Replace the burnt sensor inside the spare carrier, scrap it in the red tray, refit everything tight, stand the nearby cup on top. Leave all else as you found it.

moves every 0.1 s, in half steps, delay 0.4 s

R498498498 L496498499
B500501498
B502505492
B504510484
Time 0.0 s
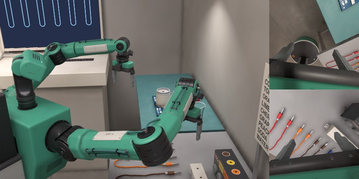C522 R554666526500600499579500439110e513624443 L485648630500600500580500440110e393606644

B505515476
B507519468
B509524460
B511528453
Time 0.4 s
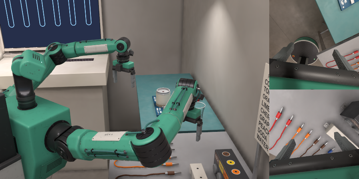C522 R553666524499600500578500438110e512624442 L486648629500600500579500439110e394606645

B513532446
R496496501 B515536440
B516540434
B517542429
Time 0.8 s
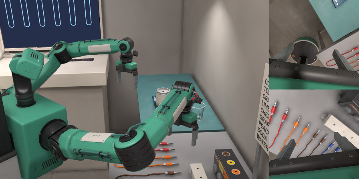C522 R547666515499600500572500430110e500624438 L491648626500600500573500432110e400606650

L498498500 B518545424
B520547420
B521549417
B521550416
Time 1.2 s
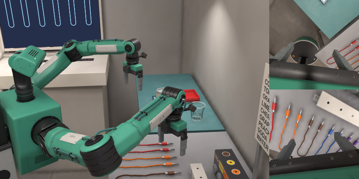C522 R534666500499600500558500418110e476624432 L499648619500600500559500420110e414606659

B521551414
B522551413
B522551414
B522550415
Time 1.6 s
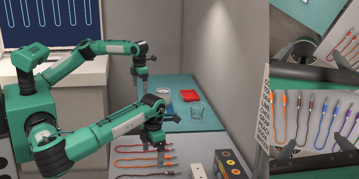C522 R514666483499600500537500407110e442624431 L508648608500600500539500408110e434606665

B521549416
B520548419
B519546423
B518543427
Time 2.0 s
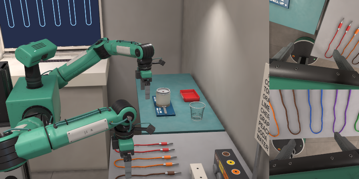C522 R489666471499600500513500401110e406624439 L514648594500600500515500401110e456606668

B517540432
B515537437
B514534443
B512530450
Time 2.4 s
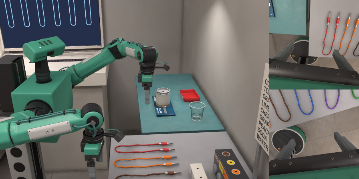C522 R464666467499600500490500401110e375624455 L516648580500600500491500400110e478606665

B510526457
B508521464
B506517472
B504512480
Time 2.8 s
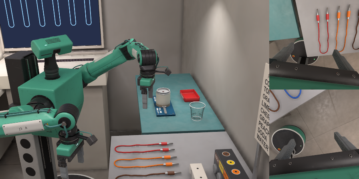C522 R444666467499600500472500404110e354624471 L516648569500600500474500403110e494606659

B502507488
hold
hold
hold
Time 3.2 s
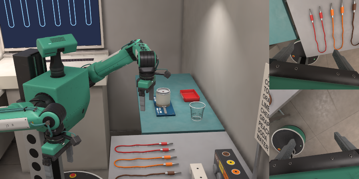C522 R434666468499600500463500407110e343624483 L515648563500600500465500406110e503606655

hold
hold
hold
R498492502 L498500502
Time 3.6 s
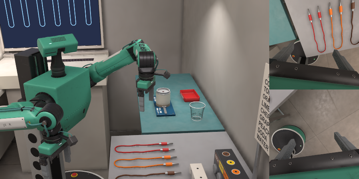C522 R432666468499600500462500408110e341624486 L514648562500600500463500407110e504606654

R498486502e504488499 Le503496495
R498478502e502478498 Le506488497
R498472502e502472498 Le508484499
R498466502e504468497 Le510484498
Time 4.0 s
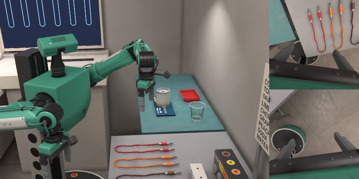C522 R432666469499600500462500408110e341624486 L515648562500600500463500407110e504606654

R498462502e504464499 Le510480498
R498458502e504460499 Le510478498
R499458504e504458499 Le510480498
R499456504e504458499 Le510480498
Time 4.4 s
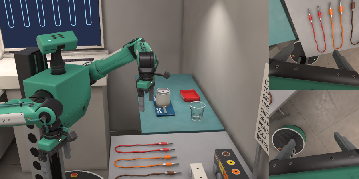C522 R432661468499600500462500408110e341620485 L514648562500600500463500407110e506604654

R498456502e504458499 Le510478498
R498458502e502458498 Le510478496
R498462502e502460498 Le510478496
R498466502e504466497 Le508482497
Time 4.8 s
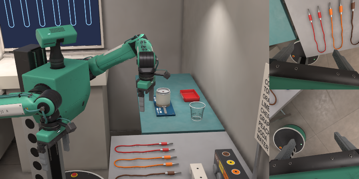C522 R432653468499600500462500408110e341612486 L514648562500600500463500407110e508599655

R498470502e504474499 L498496502e505488495
R499478504e504480499 Le503492495
R497484505e502486500
hold
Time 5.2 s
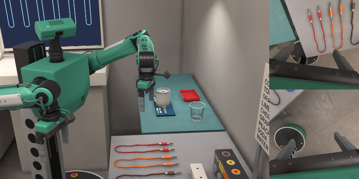C522 R432645468499600500462500408110e341603485 L515648562500600500463500407110e510594655

R498496502
hold
hold
hold
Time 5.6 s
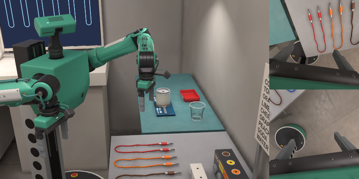C522 R432641468499600500462500408110e341599485 L515648562500600500463500407110e511591655

L499482508500508500500
L501470518500518500500
L509470545500528500500
L518480574500534500500
L524490597500534500500e524502585
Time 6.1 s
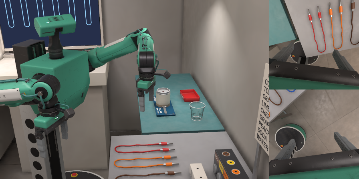C522 R432641468499600500462500408110e341599485 L515648562500600500463500407110e511591655

L526498609500532500500e522504598
L526504611500528500500e518508600
L526508609500526500500e516518599
L526510609500524500500e510518598
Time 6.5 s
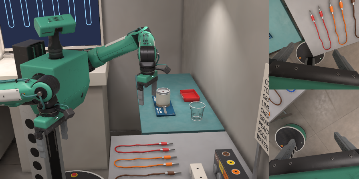C522 R432641468499600500462500408110e341599485 L517643570500600500447500415110e513590663

L526512609502522502500e506522598
L528514609502520502500e500524597
L526516607500520500500e495526596
L526516607500520500500e490528597
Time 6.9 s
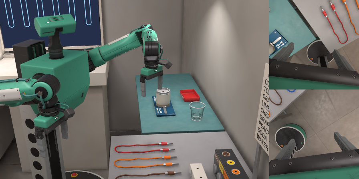C522 R432641468499600500462500408110e341599485 L522644592500600500430500428110e517592686

L526518609502522500500e485530594
L526520609502522500500e481534592
L526522607500522500500e476534589
L527522605500522500500e471534586
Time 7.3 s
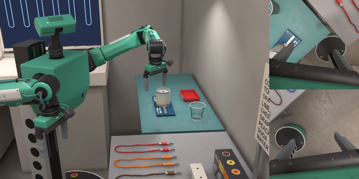C522 R432641468499600500462500408110e341599485 L528647615500600500420500440110e517597707

L525526605502522500500e470536578
L525528605502524500500e466536577
L525530605500526500500e462538575
L525534601500530500500e461540569
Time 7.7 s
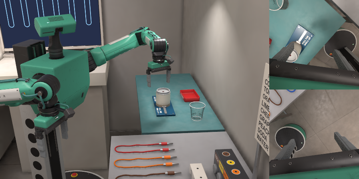C522 R432641468499600500462500408110e341599485 L534652637500600500411500454110e513604728

L523538593500532500497e461532559
L517536568502532500500e472526541
L509532543502530500500
L503518518502520500500
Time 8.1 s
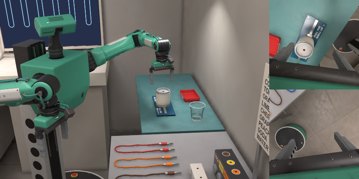C522 R432641468499600500462500408110e341599485 L539658659500600500404500470110e505611745

L501506506
hold
hold
hold
